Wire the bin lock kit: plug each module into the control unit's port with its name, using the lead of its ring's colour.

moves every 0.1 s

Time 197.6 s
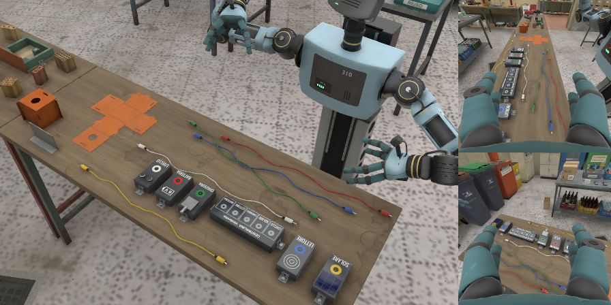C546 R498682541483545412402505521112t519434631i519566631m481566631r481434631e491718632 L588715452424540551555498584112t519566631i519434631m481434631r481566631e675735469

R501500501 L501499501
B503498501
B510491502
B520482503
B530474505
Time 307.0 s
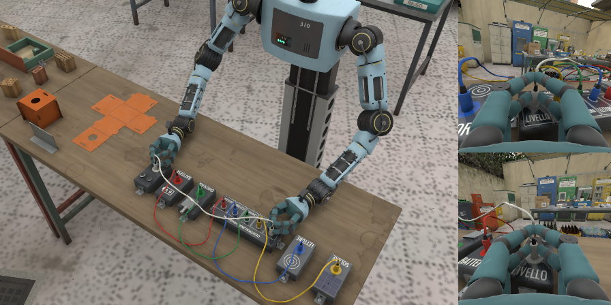C546 R433780512463492407407503537000t519495631i519506632m481510630r481488630e476749626 L534780443427493432432490573000t519505630i519495632m481489630r481512630e622747525

R499506499 L499506499
R500502499 L499502500
R500499500 L499499500
R500497500 L499497500
L500497500
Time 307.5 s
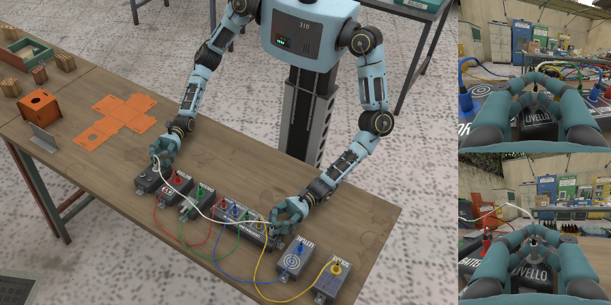C546 R433780512463494407407503537000t519495631i519506632m481510630r481488630e476749628 L534780443427495432432490573000t519504630i519495632m481489630r481511630e624747526

hold
hold
hold
R500499501t500523485i500464473m500469479r500532480 Lt499478486i500535473m500532479r500468479
Rt500509493i500482487m500483491r500518491 L500499501t499492494i500518487m500517490r500482490
R501500502t500491499i500505497m500503499r500499499 L501500501t500509500i500494497m500498499r500501499
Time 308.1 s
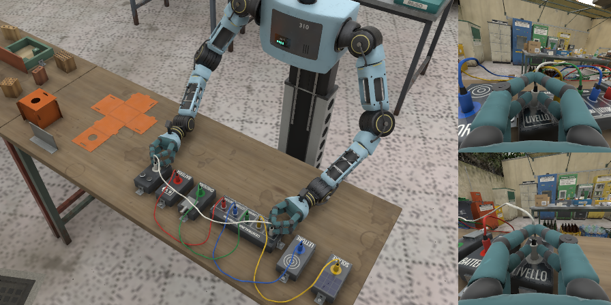C546 R433780512463494407407503537000t519495631i519506632m481510630r481488630e476749629 L534780443427495432432490573000t519505630i519495632m481489630r481512630e625747526

Rt500485500i500514499m500510501r500492501 L501500502t500515501i500485499m500491501r500508501
R501500503t500484501i500517500m500511501r500492501 L502500503m500490501r500509501
R502499505t500491501i500512501 L504499505t500508501i500490501m500492501
R505498511t500487501i500516501m500514501r500486501 L509498509t500514501i500484501m500486501r500515501
R508495518t500490500r500489500 L514495513t500512500m500489500r500512500
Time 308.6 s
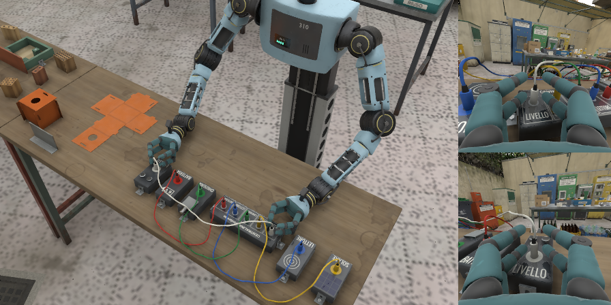C546 R434780514463494407407503537027t519478631i519521631m481522631r481478631e477750630 L535780444427495432432490573024t519521631i519480631m481478631r481522631e626747527

R510491526r500491500 L520491519r500509500
R512485530 L523485522
R513476530501500499500t500499500 L524476523501500499500
R511467528503500497500 L522468520503500498500
R509459524506500495500 L519460517507500496500
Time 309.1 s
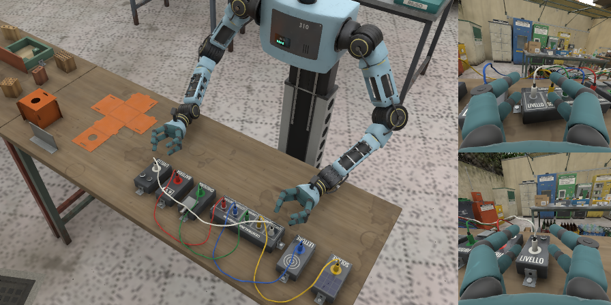C546 R438773525463497407407504537045t519470631i519530631m481530631r481470631e481751645 L544773452427498431432490573045t519531631i519470631m481470631r481530631e639747535

R505454524509500493500e563522513 L519454514510501494500e498523559
R501454528511500493500e572524497 L524453511511501492500e478531567
R496458533513500492500 L532457509511500491500e473525555
R493466534512501492500 L535465506511499491500e484513532
R493473530511501493500 L531472504510499492500e495504514
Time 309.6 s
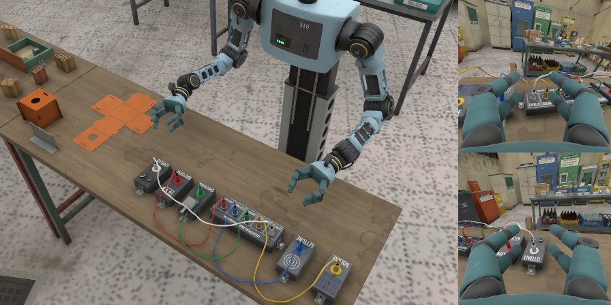C546 R439755536464515408407508537045t519470631i519531631m481530631r481470631e504758647 L554756457427516433432486572045t519531631i519470631m481470631r481530631e635756557

R494479523507501495500 L524479503508499495500e503499504
R496483517504500497500 L518484502e506497501
R498489511 L511490502
L506494502
L502497501500500500500
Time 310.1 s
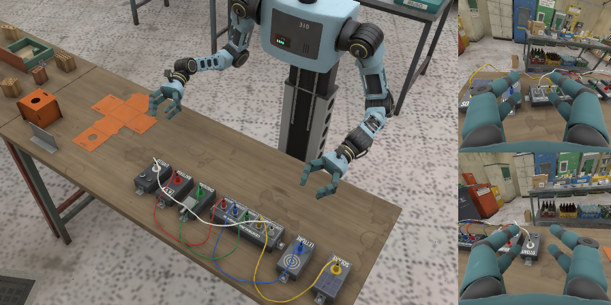C546 R437749543465523409408510538045t519470631i519531631m481530631r481470631e504758649 L561750458429524434430484570045t519531631i519470631m481470631r481530631e637755559

hold
hold
L500500501
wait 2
R500500502
L501500501
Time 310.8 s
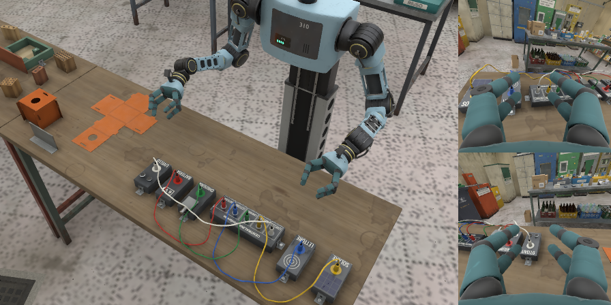C546 R437749543465523409408510538045t519470631i519531631m481530631r481470631e504758649 L561749457429524434430484570045t519531631i519470631m481470631r481530631e637755558

hold
hold
hold
hold
hold
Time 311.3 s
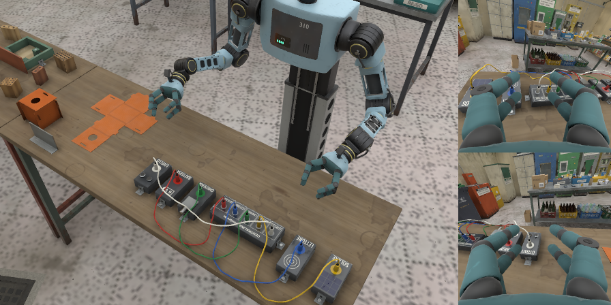C546 R437749543465523409408510538045t519470631i519531631m481530631r481470631e504758649 L562750457429524434430484570045t519531631i519470631m481470631r481530631e637755559

hold
hold
hold
hold
hold
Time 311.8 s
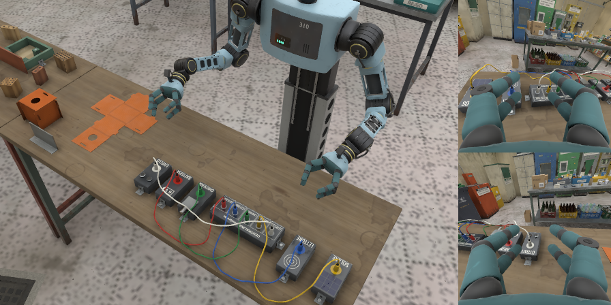C546 R437749543465523409408510538045t519470631i519531631m481530631r481470631e504758649 L562750457429524434430484570045t519531631i519470631m481470631r481530631e637755559

done
